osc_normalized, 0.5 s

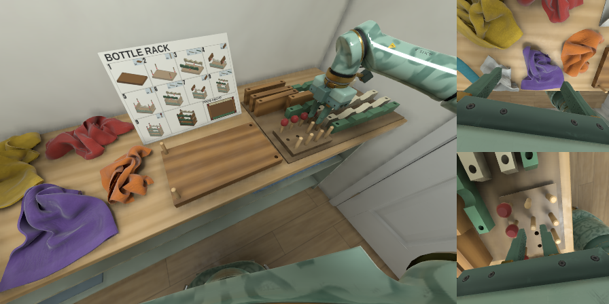R 526 -388 103, 0 0 -100, -98 -20 0, 26. L 449 458 270, 0 0 -100, 0 -100 0, 110. Base. Camera 183 -14 444, 59 -12 -80, -20 -98 0

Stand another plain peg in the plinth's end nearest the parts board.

[-0.003, 0.001, -0.194, 0.000, 0.000, 0.000, 0.52, 0.000, 0.000, 0.000, 0.000, 0.000, 0.000, -1.00, 0.000, 0.000, 0.000]
